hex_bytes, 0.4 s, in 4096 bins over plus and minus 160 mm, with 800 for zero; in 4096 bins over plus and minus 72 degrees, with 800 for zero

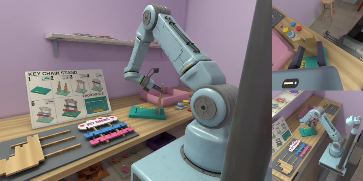R 149 198 822, 88 46 -8, -9 0 -100, 37. Base. Camera 1151, 1 24 97, 100 -3 0

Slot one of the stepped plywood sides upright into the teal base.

7BD8047E3803832806FFF800800800
